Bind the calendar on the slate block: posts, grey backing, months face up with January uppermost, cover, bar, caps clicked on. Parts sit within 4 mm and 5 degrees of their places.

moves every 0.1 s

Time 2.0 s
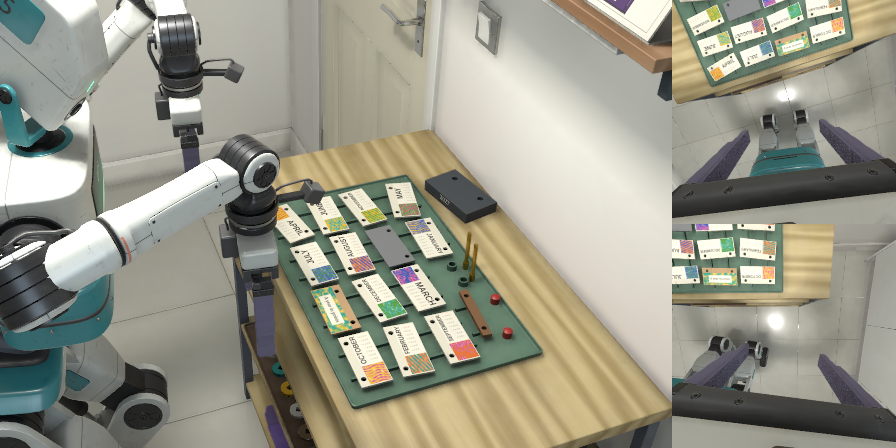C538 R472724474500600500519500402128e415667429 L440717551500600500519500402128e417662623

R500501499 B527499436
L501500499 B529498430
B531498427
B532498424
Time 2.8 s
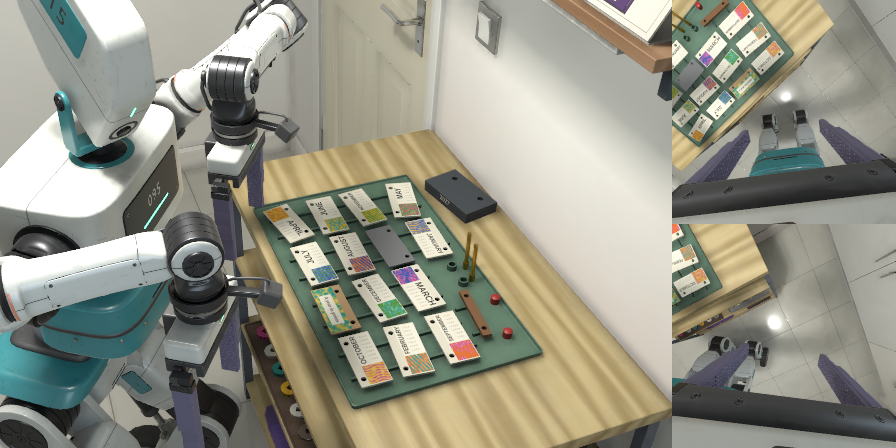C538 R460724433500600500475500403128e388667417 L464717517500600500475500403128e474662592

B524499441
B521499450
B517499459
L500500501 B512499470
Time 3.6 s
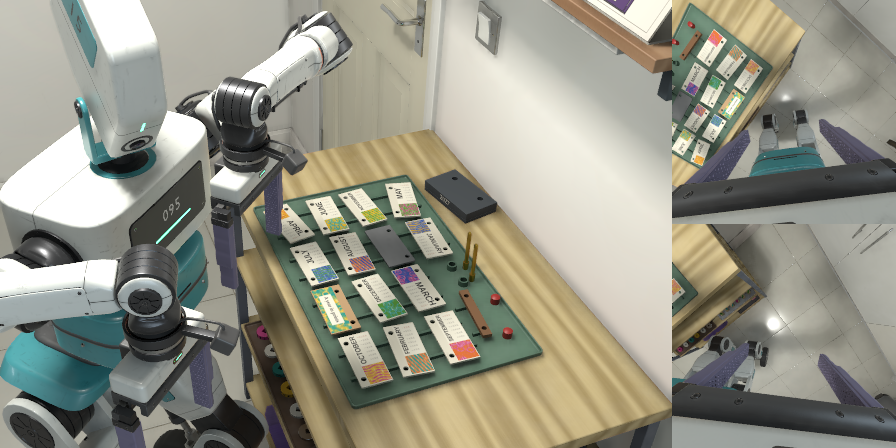C538 R451724420500600500460500409128e376667416 L468717502500600500460500409128e493662572

hold
hold
hold
R500498500 L500498500
R500493500e500493500 L500493500e500493500
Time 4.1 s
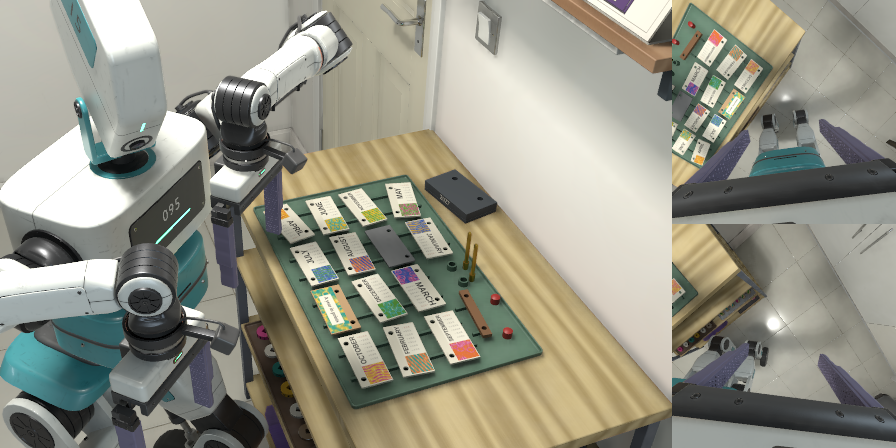C538 R451724420500600500460500409128e376667416 L468717502500600500460500408128e493662572

R500485500e500485500 L500486500e500485500
R500479500e500480500 L500479500e500480500
R500475500e500478501 L500475500e499478500
R500476500e500478501 L500475500e499478500
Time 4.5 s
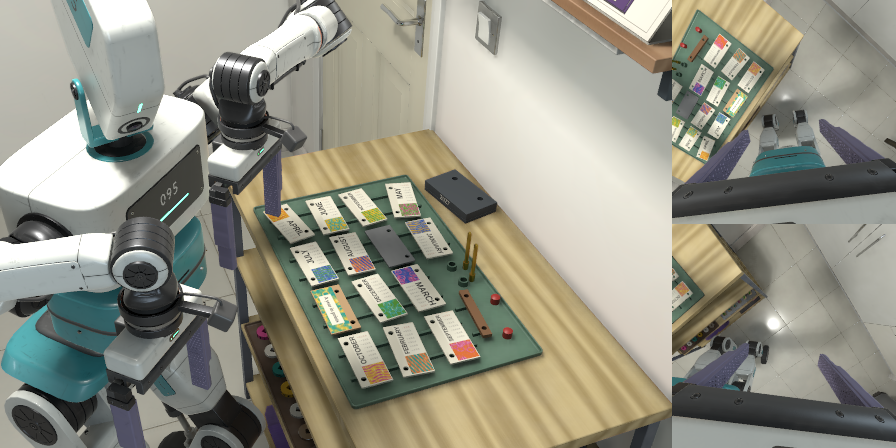C538 R451714420500600500459500409128e376659417 L468707502500600500460500409128e492654572

R500479500e500479500 L500479500e500479500
R500479500e500479500 L500480500e500479500
R500480500e500479500 L500480500e500480500
R500481500e500480500 L500480500e500480500
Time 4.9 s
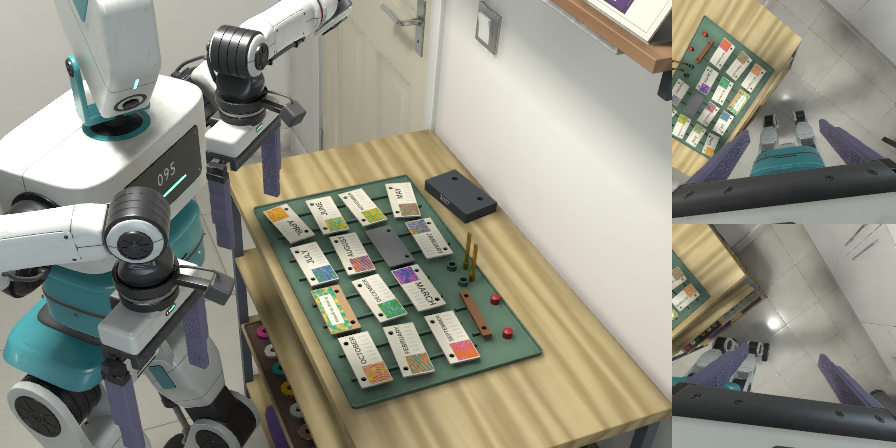C538 R451704420500600500459500409128e376649417 L468698502500600500460500409128e492645572

R500480500e500480500 L500480500e500480500
R500480500e500480500 L500480500e500480500
R500481500e500480500 L500480500e500480500
R500481500e500480499 L500481500e500480500
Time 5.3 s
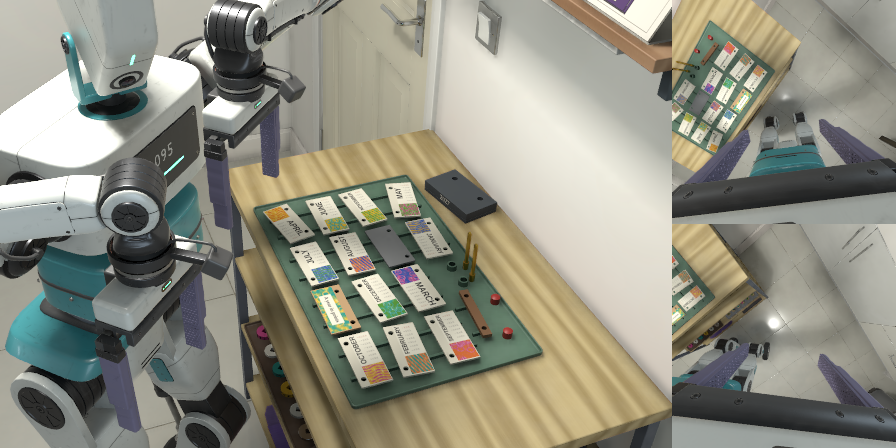C538 R451696420500600500460500409128e376640417 L468689502500600500460500409128e492636572

R500484500e500481499 L500484499e501481500
R500490500e499486498 L500491500e502486500
R500497500 L500497500
hold
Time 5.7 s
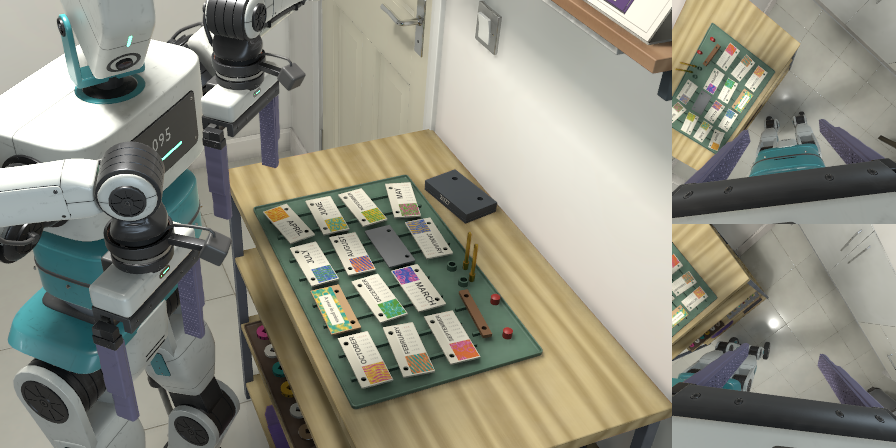C538 R451692420500600500460500409128e376634416 L468686502500600500460500408128e493630572

hold
hold
hold
L501500500
L505499498499498501500
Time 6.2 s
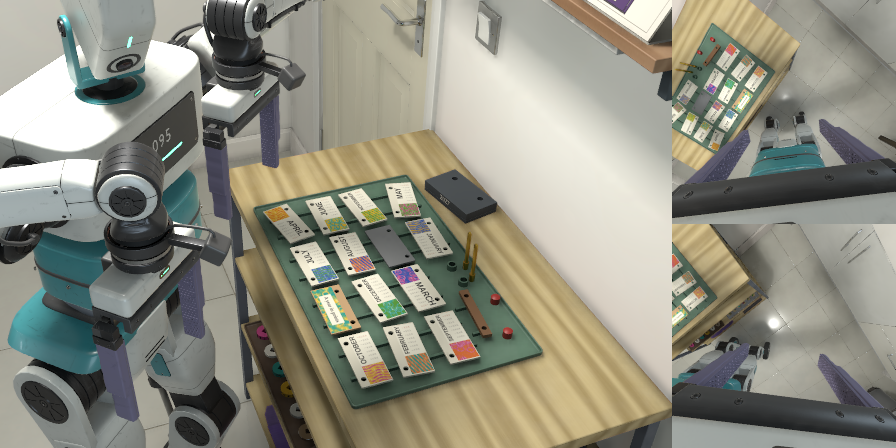C538 R450692420500600500460500409128e376635416 L469685502500600500460500408128e493630572

L513499495497495502500e508508504
L524499492494491503500e514515507
L537501491492487503500e519521511
L549504491491482504500e523528515
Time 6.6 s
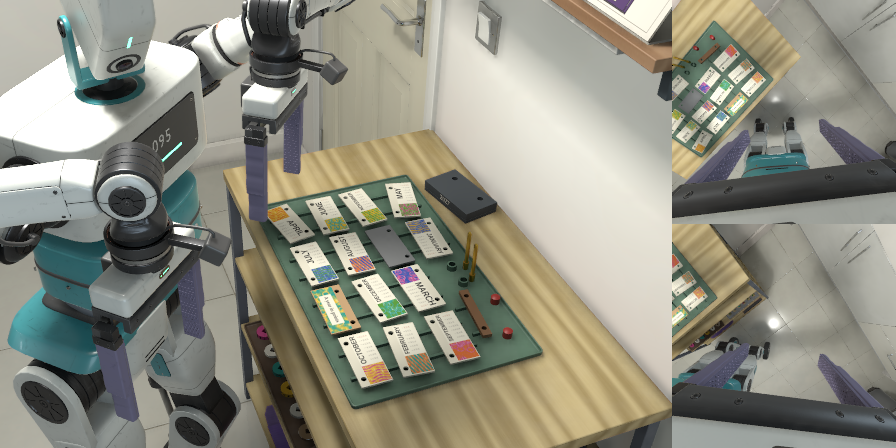C538 R450692420500600500460500409128e376635416 L481685499496599490475490404128e498636575

L561509494491478506500e525534518
L573516500492474506500e524540522
L584526509493469506500e522544527
L589537522495466506500e519547530
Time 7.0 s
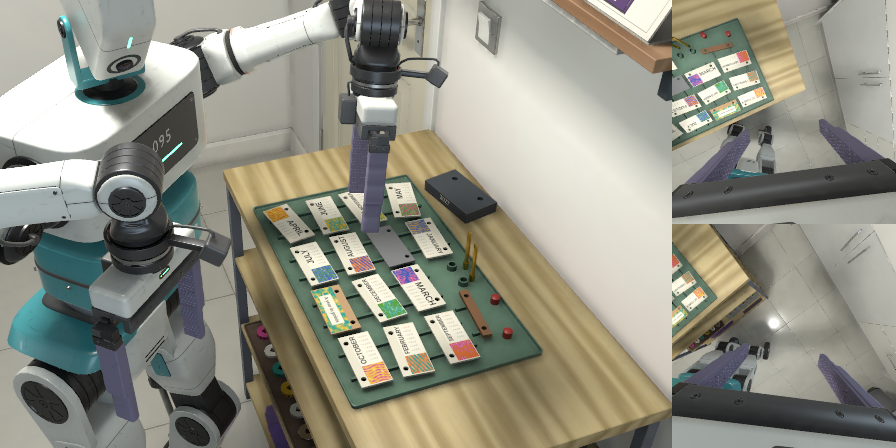C538 R451692420500600500460500409128e376635416 L514694501494597476519478404128e509653585

L590548537498464506500e515550532
L587559551502463505500e509549533
L580567564505463504500e503546535
L568569575508464503500e498543536
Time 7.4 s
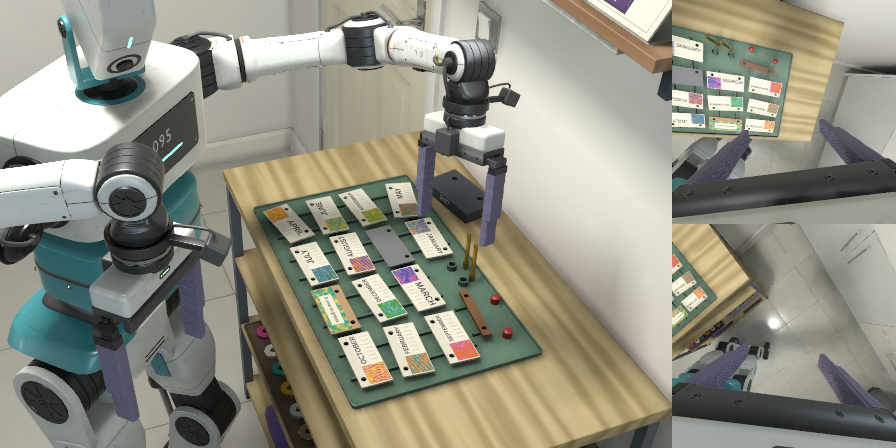C538 R451692420500600500460500409128e376635416 L550721525498598478568485428128e513675599

L554567582510467503500e494537533
L540562583511471502500e492532530
L528554577511475501500e491524527
L517542566510480501500e491517522
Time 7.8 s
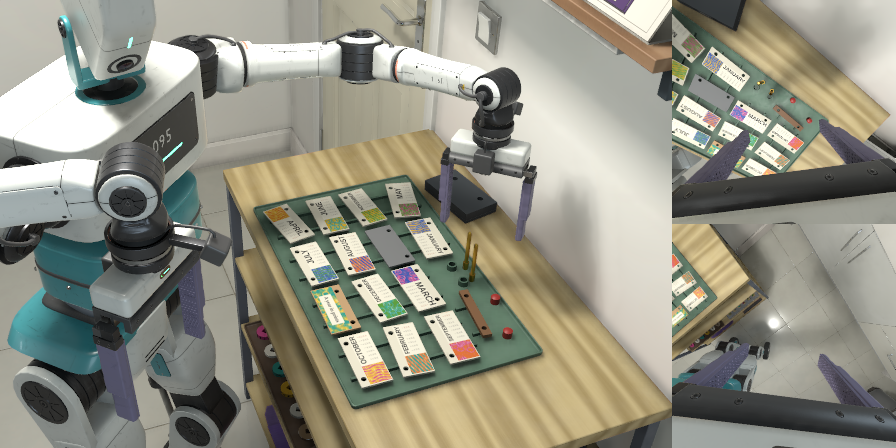C538 R451692420500600500460500409128e376635416 L566747560500600493592497461128e510689612

L510530551508486501500e492512516
L505518533506491500500e495507510
L502508515e498504504
L500502504
